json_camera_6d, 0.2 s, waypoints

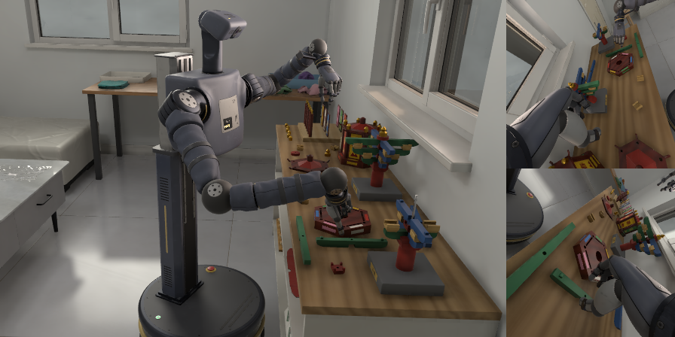R 260 174 1347, 31 89 33, 2 -35 94, 24, tips 15 20 124, 15 74 125, 6 43 74, -10 40 66, -22 39 60. L 295 -275 1806, -3 93 36, -48 -33 81, 20, tips 15 -23 124, 15 -71 125, 6 -44 74, -10 -40 66, -21 -39 60. Base. Camera 694, 3 -94 -35
{"right": {"position": [0.260, 0.174, 1.347], "rotation": [-0.951, 0.282, 0.124, 0.017, -0.352, 0.936], "gripper": 0.024, "thumb": [0.015, 0.020, 0.124], "index": [0.015, 0.074, 0.125], "middle": [0.006, 0.043, 0.074], "ring": [-0.010, 0.040, 0.066], "little": [-0.022, 0.039, 0.060]}, "left": {"position": [0.295, -0.275, 1.806], "rotation": [-0.878, 0.143, -0.457, -0.478, -0.328, 0.815], "gripper": 0.020, "thumb": [0.015, -0.023, 0.124], "index": [0.015, -0.071, 0.125], "middle": [0.006, -0.044, 0.074], "ring": [-0.010, -0.040, 0.066], "little": [-0.021, -0.039, 0.060]}, "base": [0.000, 0.000, 0.000]}

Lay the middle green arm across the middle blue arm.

{"right": {"position": [0.266, 0.182, 1.350], "rotation": [-0.949, 0.290, 0.123, 0.015, -0.349, 0.937], "gripper": 0.025, "thumb": [0.015, 0.019, 0.124], "index": [0.015, 0.074, 0.125], "middle": [0.007, 0.044, 0.074], "ring": [-0.010, 0.040, 0.066], "little": [-0.021, 0.039, 0.060]}, "left": {"position": [0.295, -0.276, 1.807], "rotation": [-0.878, 0.143, -0.457, -0.478, -0.328, 0.815], "gripper": 0.020, "thumb": [0.015, -0.022, 0.124], "index": [0.015, -0.071, 0.125], "middle": [0.006, -0.044, 0.074], "ring": [-0.010, -0.040, 0.066], "little": [-0.021, -0.039, 0.059]}, "base": [0.000, 0.000, 0.000]}
